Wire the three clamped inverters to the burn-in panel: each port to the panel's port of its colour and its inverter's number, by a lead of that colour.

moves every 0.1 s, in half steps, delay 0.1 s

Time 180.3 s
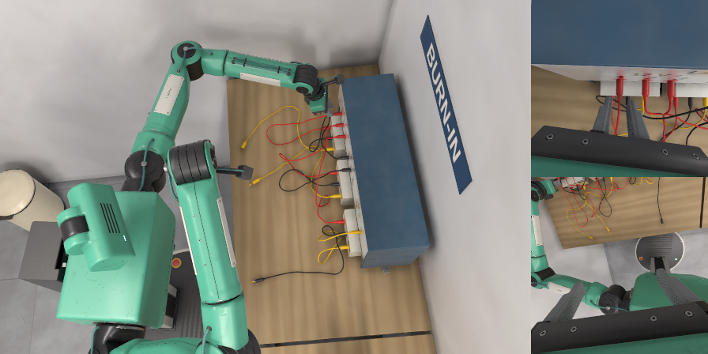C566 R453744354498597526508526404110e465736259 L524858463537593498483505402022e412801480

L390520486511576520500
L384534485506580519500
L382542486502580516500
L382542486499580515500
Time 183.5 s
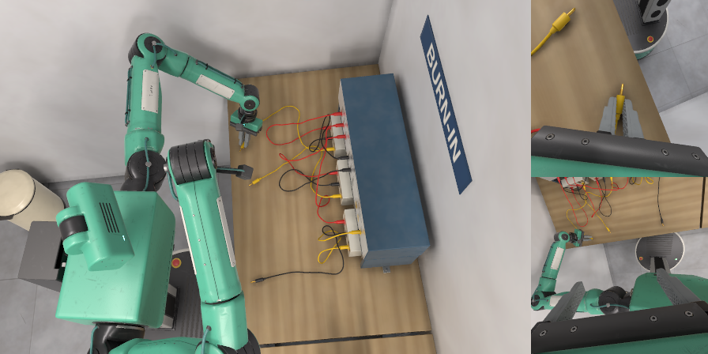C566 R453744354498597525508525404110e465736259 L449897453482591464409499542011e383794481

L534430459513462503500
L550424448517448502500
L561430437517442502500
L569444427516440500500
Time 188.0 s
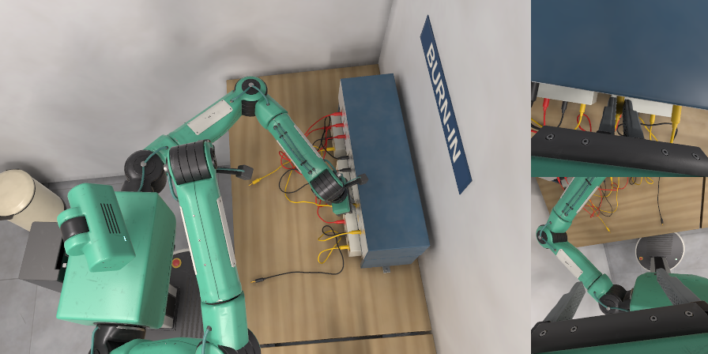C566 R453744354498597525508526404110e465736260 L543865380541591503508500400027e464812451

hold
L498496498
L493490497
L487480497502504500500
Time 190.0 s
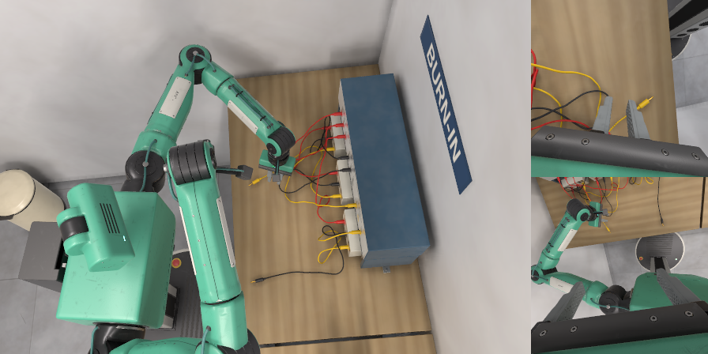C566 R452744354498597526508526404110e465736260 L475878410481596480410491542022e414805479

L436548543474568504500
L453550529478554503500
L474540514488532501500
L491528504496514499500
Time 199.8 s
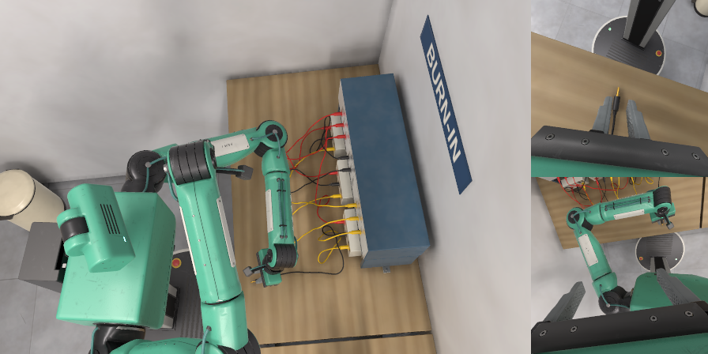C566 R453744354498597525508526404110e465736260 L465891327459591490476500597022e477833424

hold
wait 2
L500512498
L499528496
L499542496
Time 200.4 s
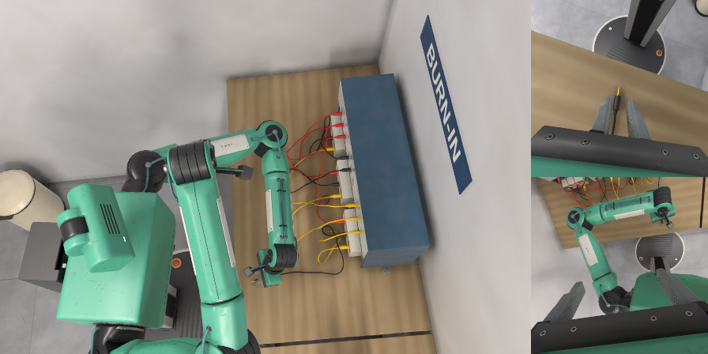C566 R453744354498597525508526404110e465736260 L465893327459591490476500597022e476834423

L499548496
L497536497
L498520498502500500478
L500508498
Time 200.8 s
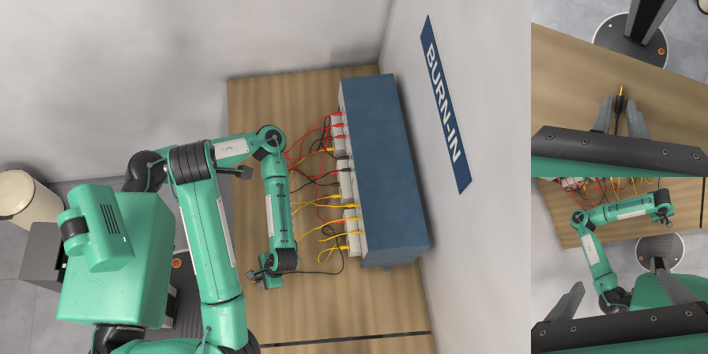C566 R453744354498597525508526404110e465736260 L465901327459591490476500597022e475838422

hold
hold
L498500498
L500492498500498498500
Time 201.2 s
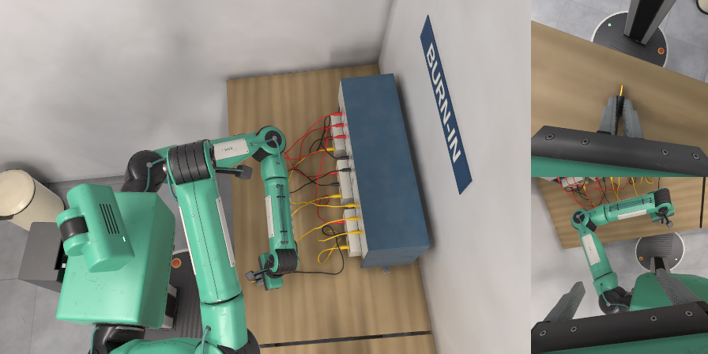C566 R453744354498597525508526404110e465736260 L465902327459591490476500597011e475838422

L500482500502496498500
L506462509507484496500e507474511
L515446519515468494500e507460521
L526436533523448491500e501454533
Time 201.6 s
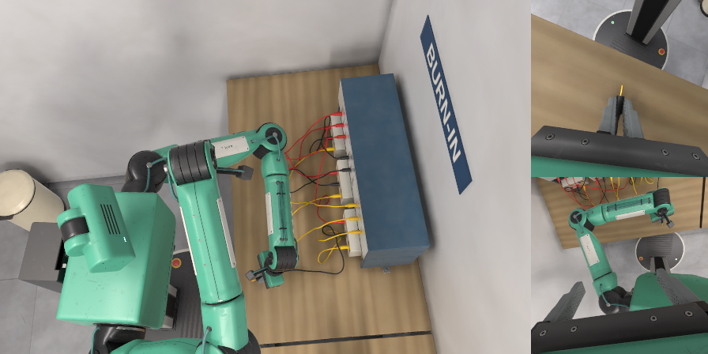C566 R453744354498597526508526404110e465736260 L468895329463592490464495593011e476833425

L535432545528432487500e497446542
L543434554527424486500
L548442559525422484500
L554454566523422483500
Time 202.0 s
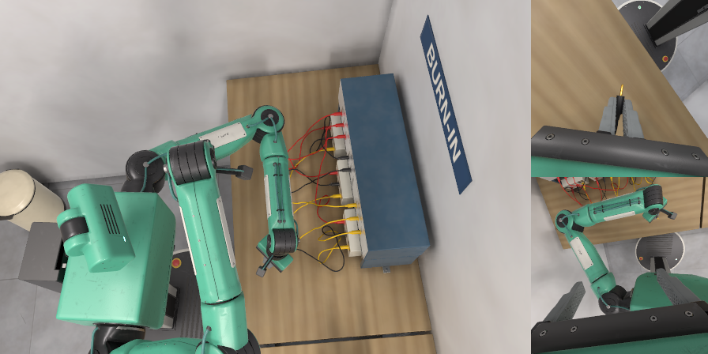C566 R453744354498597526508526404110e465736260 L477881340479597492420487558011e474822435

L558464573519420483500
L560468576514418482500
L560470576512418481500
L560470575508418480500e462474548
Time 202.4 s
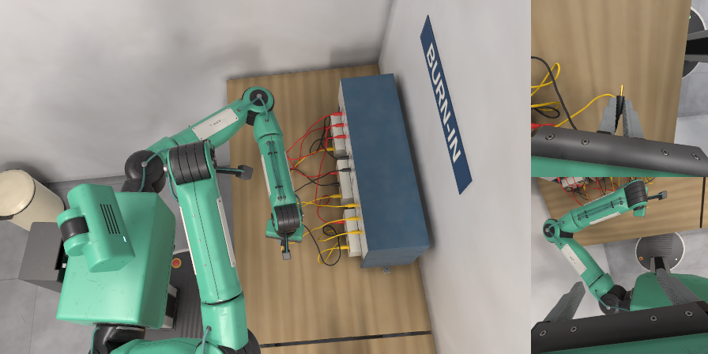C566 R453744354498597526508526404110e465736260 L490874357496600496400496500011e466815448

L562468572504418481500e460476548
L562468574499418480500e457482545
L560470575497418478500e456486543
L560470575493420479500e457488538
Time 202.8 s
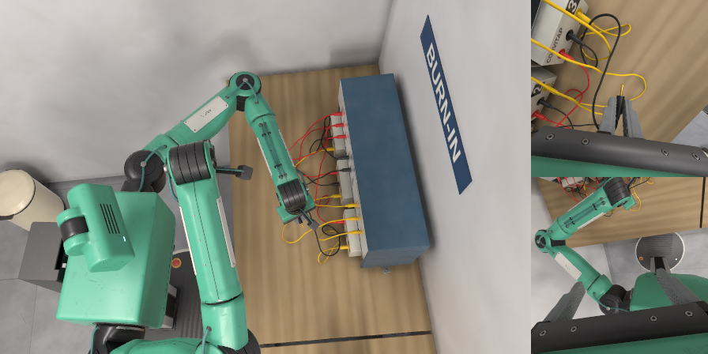C566 R453744354498597526508526404110e465736260 L504868374513599498419510442011e456811458

L562468576489420478500e459488534
L562468576484420477500
L560470573482422475500
L560482564481428478500
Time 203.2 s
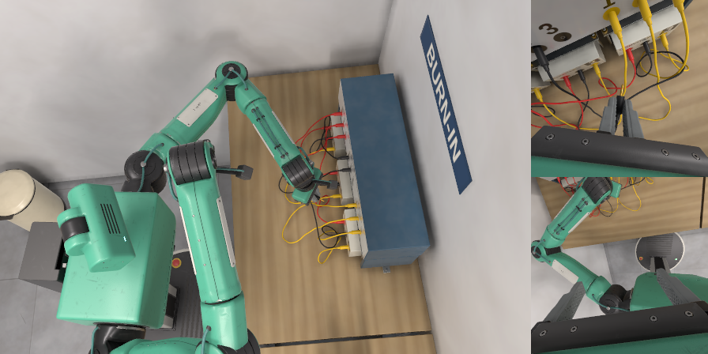C566 R453744354498597525508526404110e465736260 L517861391530595501469511406011e447809465

L561496552481436480500
L555512533486454485500
L548520514489472488500
L533516503494486493500
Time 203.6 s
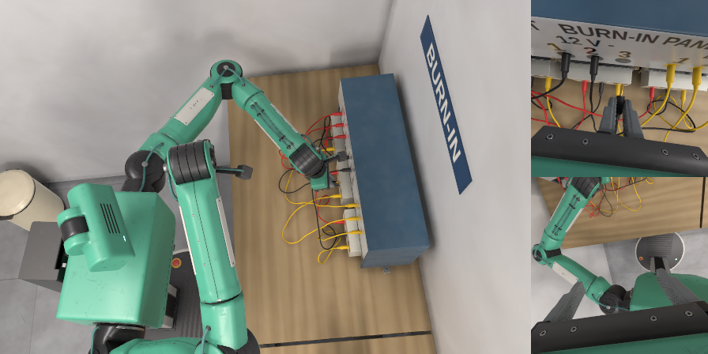C566 R453744354498597525508526404110e465736260 L530863399541591503505500400011e445812466

L516506500
L506500499
L500498498500500500500
hold
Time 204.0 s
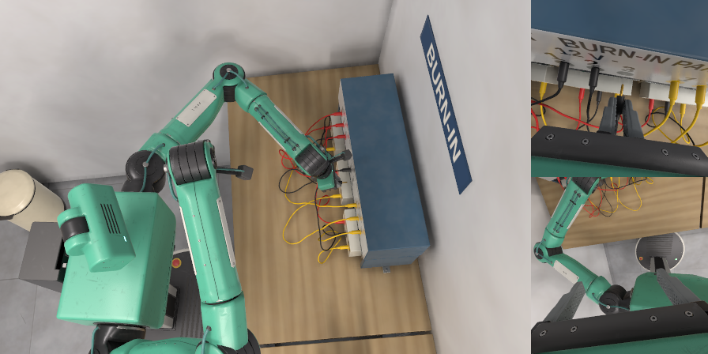C566 R453744354498597525508526404110e465736260 L533864399542591503508500400011e446813465

hold
L506496499
L516496498
L518496498
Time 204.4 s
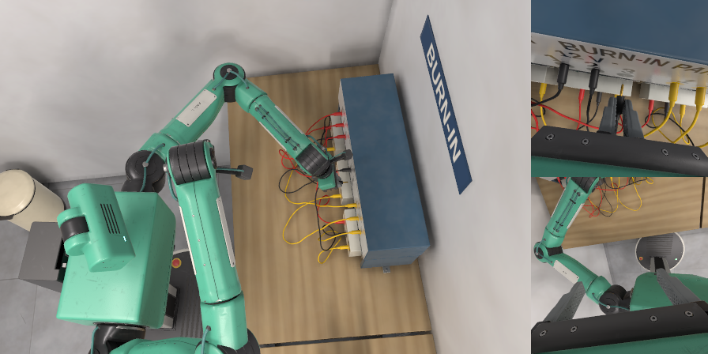C566 R453744354498597525508526404110e465736260 L534864399542591503508500400011e447813464

L516498498
L516496500e512498491
L520496499e516498488
L527498500e521496485
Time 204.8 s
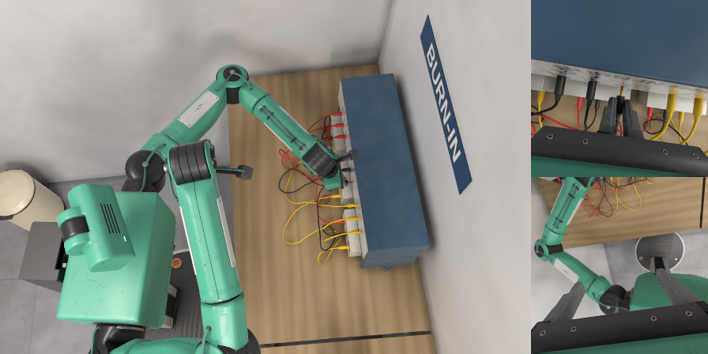C566 R453744354498597526508526404110e465735260 L539864399541591503507500400011e450812462

L533498501e521500485
L525498501
hold
L504496501
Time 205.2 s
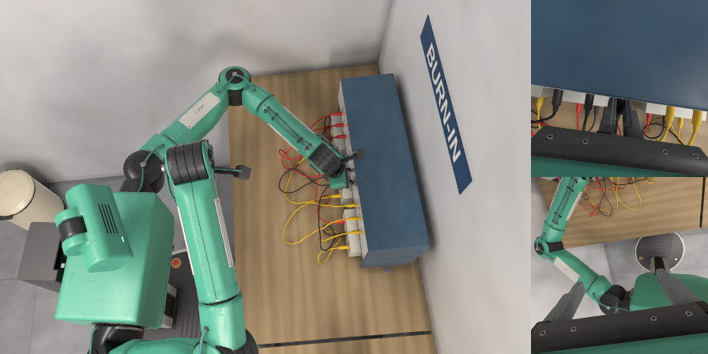C566 R452744354498597526508526404110e465736260 L541864400540592503508500400011e452812461

L494496499
L492496500
hold
L493496497
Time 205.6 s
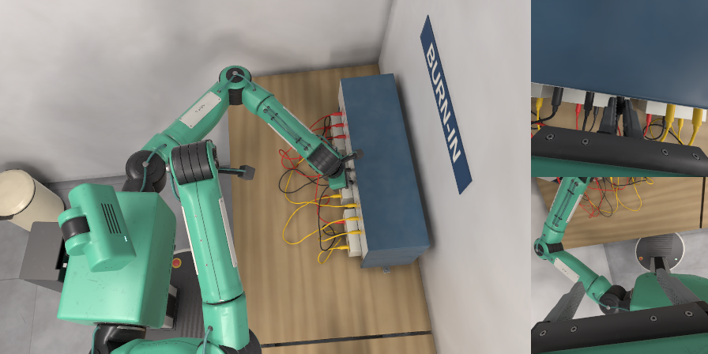C566 R453744354498597525508526404110e465736260 L541865400542591503508500400011e451812462

hold
L493496497500500500517
hold
hold
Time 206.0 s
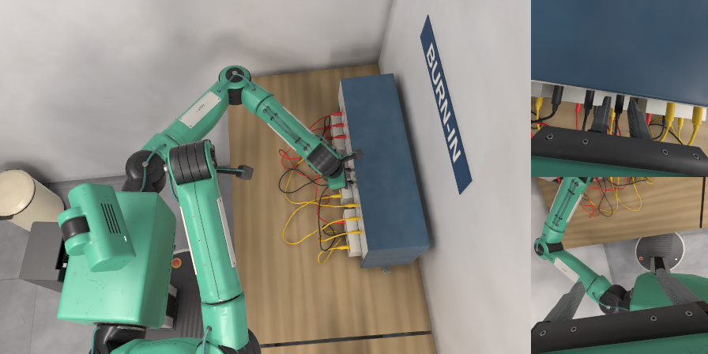C566 R452744354498597525508526404110e465736260 L541864400542591503508499400028e451812462

hold
L500496498
L495488497
L489478498500500500504
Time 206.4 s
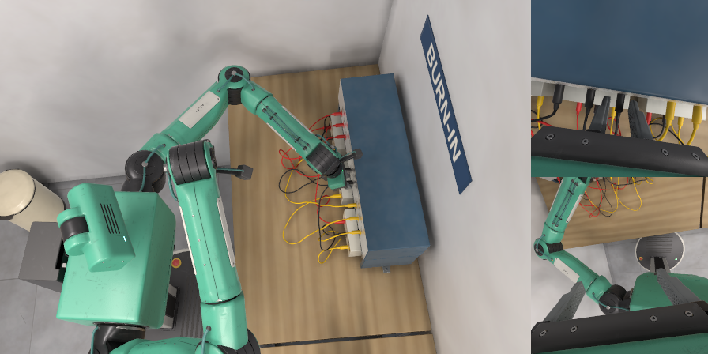C566 R453744354498597525508526404110e465736260 L540864400542591503508499400028e450812462

L473460500500500502500
L455444502501500504509
L442430505500500508500
L432424509500500510508
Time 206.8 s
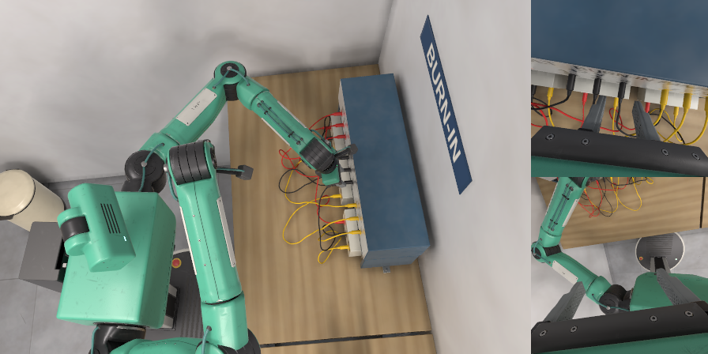C566 R453744354498597525508526404110e465736260 L532853401539592503508500400041e447808465

L428424508500500510500
L428424508498500511508
L428426508499500513500e471468519
L432432507501500512503
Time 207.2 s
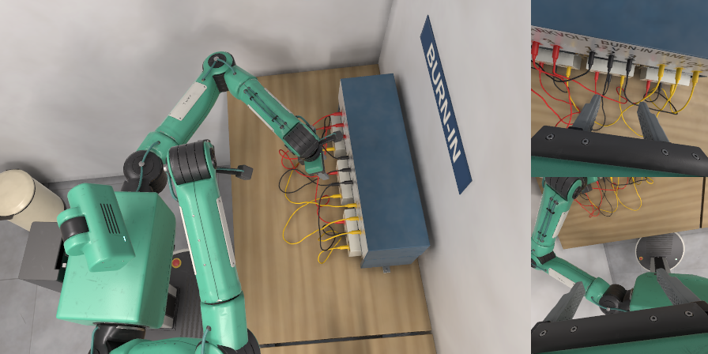C566 R453744354498597525508526404110e465736260 L517837403532595502508500400057e440802470

L448446506500500508500
L466464504499500506500
L484482500
L493494497
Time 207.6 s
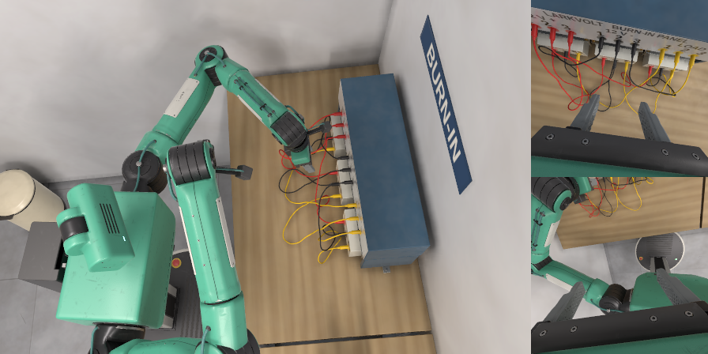C566 R452744354498597525508526404110e465736260 L509829404528596502508500400060e437799471

hold
hold
hold
hold
hold
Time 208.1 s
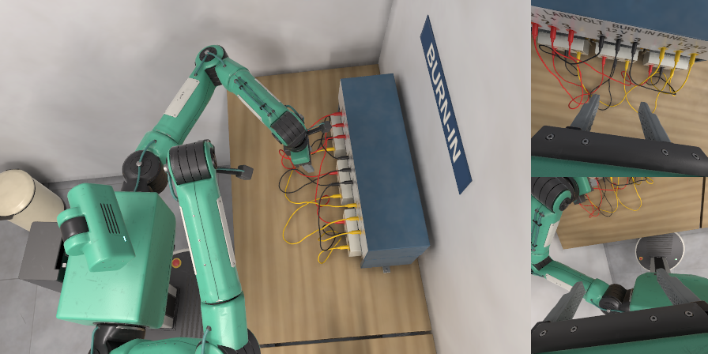C566 R453744354498597525508526404110e465736260 L509829404527596502508500400060e437799471

hold
hold
hold
hold
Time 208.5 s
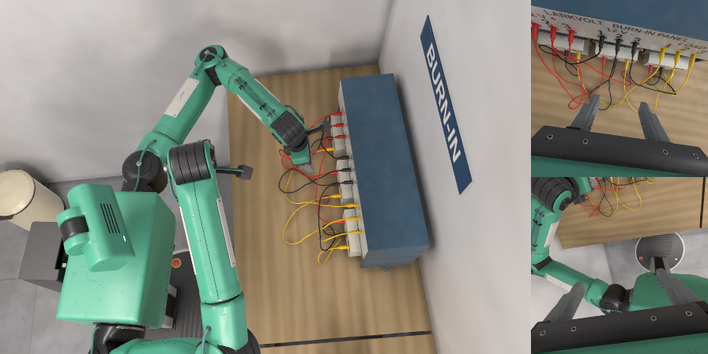C566 R453744354498597525508526404110e465736260 L509829404527596502508500400060e437799471

hold
hold
hold
hold
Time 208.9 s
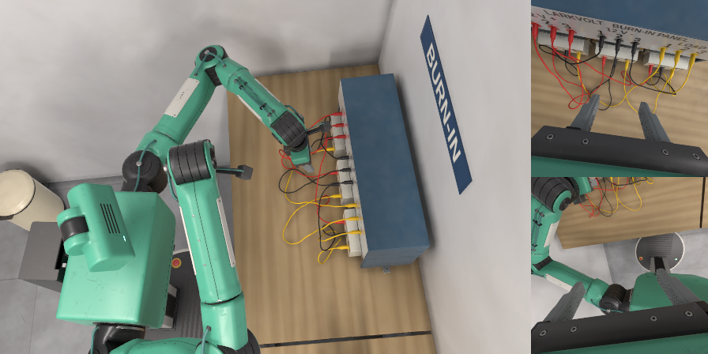C566 R453744354498597525508526404110e465736260 L509829404527596502508500400060e437799471

done
